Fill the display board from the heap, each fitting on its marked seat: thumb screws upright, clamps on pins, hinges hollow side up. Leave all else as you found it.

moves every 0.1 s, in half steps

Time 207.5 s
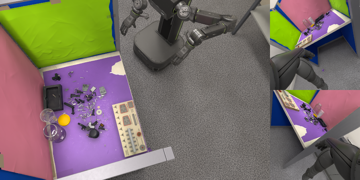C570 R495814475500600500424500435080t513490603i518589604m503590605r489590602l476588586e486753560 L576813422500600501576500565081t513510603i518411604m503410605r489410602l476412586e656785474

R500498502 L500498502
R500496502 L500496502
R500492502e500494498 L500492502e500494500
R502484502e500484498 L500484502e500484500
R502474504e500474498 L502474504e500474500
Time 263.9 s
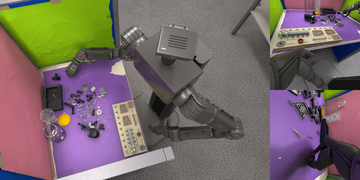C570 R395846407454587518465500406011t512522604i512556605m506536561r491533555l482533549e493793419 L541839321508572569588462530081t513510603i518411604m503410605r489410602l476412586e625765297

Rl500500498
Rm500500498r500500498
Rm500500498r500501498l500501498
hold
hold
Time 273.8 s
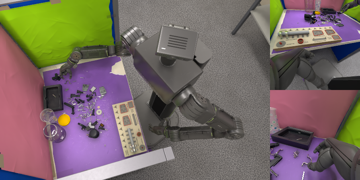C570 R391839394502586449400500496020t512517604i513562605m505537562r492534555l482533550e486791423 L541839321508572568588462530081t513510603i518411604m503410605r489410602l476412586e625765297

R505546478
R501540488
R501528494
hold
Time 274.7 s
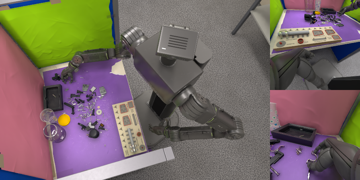C570 R391846391502585448400500497019t513517604i513561605m505537562r492534555l482533550e485792420 L541839321508572568588462530081t513510603i518411604m503410605r489410602l476412586e625765297

Rt500502500i500498500
Rt500505500i500494499m500500498r500500498l500500499
R502500500t500505499i500494498m500500497l500500498
Ri500494499r500500497
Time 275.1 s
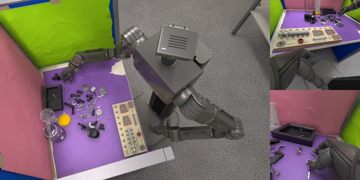C570 R391846391502585448400500497012t514521604i513556605m505537560r492534554l482533548e485792420 L541839321508572569588462530081t513510603i518411604m503410605r489410602l476412586e625765297

Rm500500497l500500498
Rt499503500i500498500r500500498
R500500500i500497500r500501498l500501499
Rt499504499
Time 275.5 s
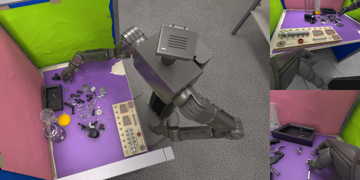C570 R391846391502585448400500497012t513522604i513556605m505537558r492534551l482533547e486792420 L541839321508572569588462530081t513510603i518411604m503410605r489410602l476412586e625765297

Ri501496499
R500496500
R500490500
R500480500
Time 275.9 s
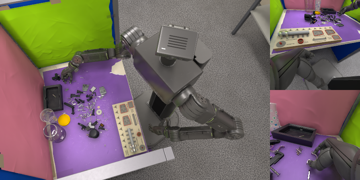C570 R391845391502585448400500497012t512522604i513556605m505537557r492534551l482534546e486792420 L541839321508572569588462530081t513510603i518411604m503410605r489410602l476412586e625765297

R502470500t501505499i500495499
R500462500
R500460500498500500500
R500470500
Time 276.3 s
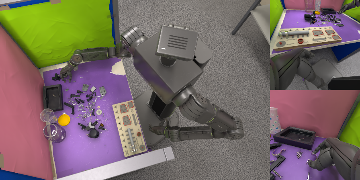C570 R391840391502585448400500497012t513522604i513556605m505537557r492534551l482534546e487791421 L541839321508572569588462530081t513510603i518411604m503410605r489410602l476412586e625765297

hold
hold
hold
hold
R511496479505494511500
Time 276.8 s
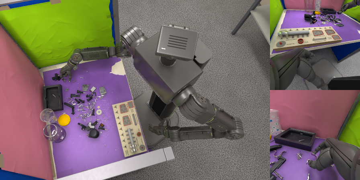C570 R391839392502585447400500497012t513522604i513556605m505537557r492534551l482534546e487791422 L541839321508572569588462530081t513510603i518411604m503410605r489410602l476412586e625765297

R523492458509486523500
R539488428513476540500
R551484405518468552500
R562480386523462563500e569504496
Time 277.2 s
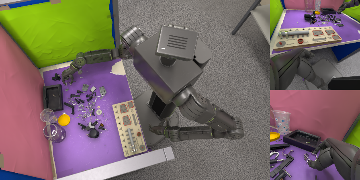C570 R395837383493588453402484486012t513522604i513556605m505537557r492534551l482534546e493793420 L541839321508572568588462530081t513510603i518411604m503410605r489410602l476412586e625765297

R569478373526458572500e561496513
R574478364525454577500e546490523
R579480360525452579500e525488529
R579480358525452579500e502488530
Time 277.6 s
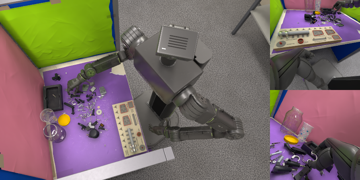C570 R405834363468586461421453460012t513522604i513556605m505537557r492534551l482534546e502792422 L541839321508572569588462530081t513510603i518411604m503410605r489410602l476412586e625765297

R581482361527452580500t501506499
R583482363527450580500m500500499l500500499
R586484367525446579500
R595488378521438575500
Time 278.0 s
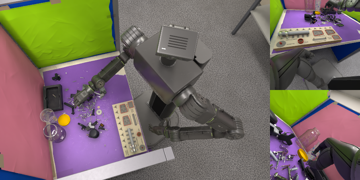C570 R416831342444573462459435436011t513523604i513556605m505537557r492534551l482534546e499791424 L541839321508572569588462530081t513510603i518411604m503410605r489410602l476412586e625765297

R605492394516430568500
R617496415513422562500
R627502434512416554500
R631504447510412550500
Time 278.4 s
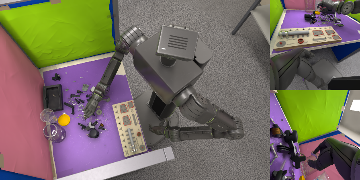C570 R433829326438555444509435425011t513523604i513556605m505537557r492534551l482534546e485787429 L541839321508572569588462530081t513510603i518411604m503410605r489410602l476412586e625765297

R632506453511408548500
R632508455513408546500
R630506455513408546500
R628506455513408546500
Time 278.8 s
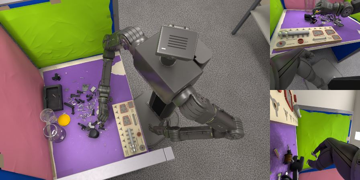C570 R455829316457545422558448438011t513523604i513556605m505537557r492534551l482534545e466781428 L541839321508572569588462530081t513510603i518411604m503410605r489410602l476412586e625765297

R626504452513408546500
R626504452513408546500
R625504450513408546500
R621504450513410546500
